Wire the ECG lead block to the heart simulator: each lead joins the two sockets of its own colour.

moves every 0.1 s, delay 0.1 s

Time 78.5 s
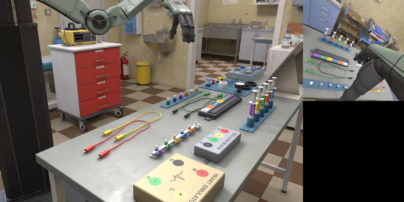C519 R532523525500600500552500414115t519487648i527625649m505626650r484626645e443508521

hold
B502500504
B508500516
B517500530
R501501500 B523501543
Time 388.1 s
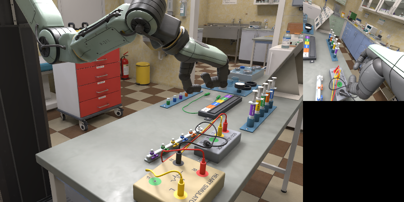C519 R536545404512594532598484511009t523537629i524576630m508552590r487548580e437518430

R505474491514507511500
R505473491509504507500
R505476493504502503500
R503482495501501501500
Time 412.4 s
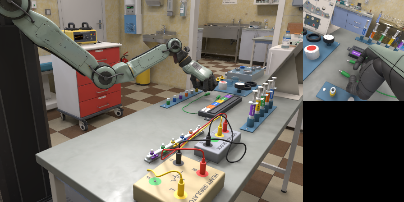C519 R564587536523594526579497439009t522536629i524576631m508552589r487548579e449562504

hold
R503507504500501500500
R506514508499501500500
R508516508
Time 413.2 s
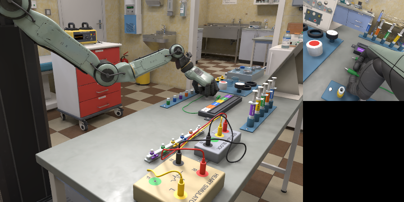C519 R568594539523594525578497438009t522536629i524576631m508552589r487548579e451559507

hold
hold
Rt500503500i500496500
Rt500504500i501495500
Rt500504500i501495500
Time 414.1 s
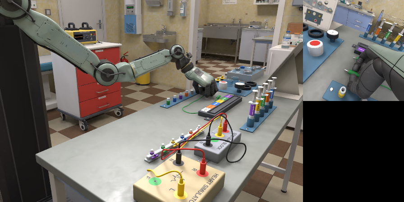C519 R568594540524594525578497438001t522540629i524567632m508552589r487548579e451559507

R500502499t500506497i501494496m500500498r500500498
R500503500t501510495i502491494m500500496r500500496
Rt501511494i502490494
Rt501512495i502489495m500500496r500500496
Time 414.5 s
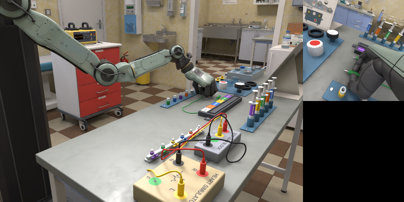C519 R568595540523594525578497438000t523541627i525566630m508552586r487548576e451559507

Rm500500496r500500497
Rm500500496r500500497
Rm500500496r500501497
hold
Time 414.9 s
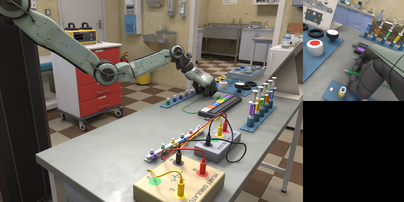C519 R568595540523594525578497438000t522541628i525566630m508552581r487549572e451559507

Rm500500496r500501497
hold
R500499499m500501498r500501498
R500492498
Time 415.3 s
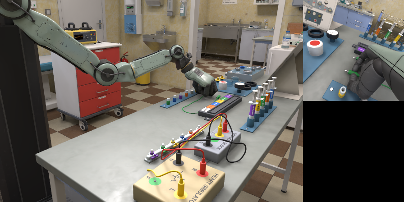C519 R568595539523594525578497438000t522541628i525566630m508553577r487550569e451559507

R500480497t501510496i502491495m500501499r500502499
R499467495t501506497i501495497m500501499r500502499
R495458490t501505498i501496498
R491452484500500501500
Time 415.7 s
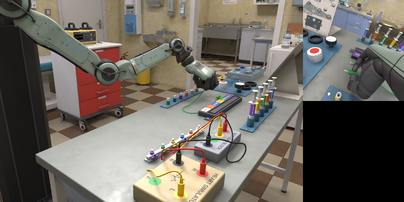C519 R567582537524594525578497438000t522541628i525566631m508554576r487552567e452558506

R486452477t501507497i501494496
R479457471t501508497i501493496
R474467466499499501500t501509496i501492495
R471476462497496502500t502510495i502491495
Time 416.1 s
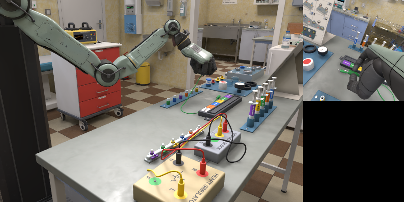C519 R558563525523594525579497438000t522541628i525566630m508554576r487552567e452560502

R469483461494494502500t502511495i502490495
R468490461493492502500
R469494461492491503500t501512495i502489494
R470497461491490503500
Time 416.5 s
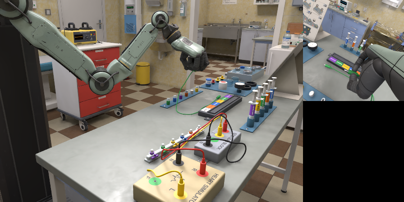C519 R545558507519597518585493448000t523541628i525566631m508554576r487552567e447567493

R470499462491489502500
R470501462491489502500
R471501462490488502500
R473501463490488501500
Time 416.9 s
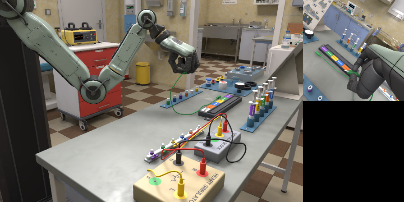C519 R532558490515599507593488465000t522542628i525566631m508554576r487552567e441573485

R473501463490488500500
R474502463490487500500
R475502463490487499500
R476501463490488498500
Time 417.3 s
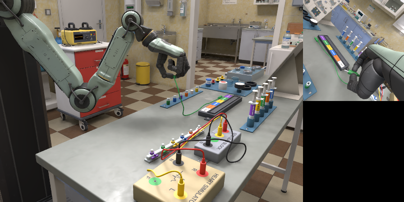C519 R520558473517598495597483485000t522542628i525566631m508554576r487552567e433578476

R476501464489488498500
R477502464489487498500
R478502464489487497500
R479501464488487496500
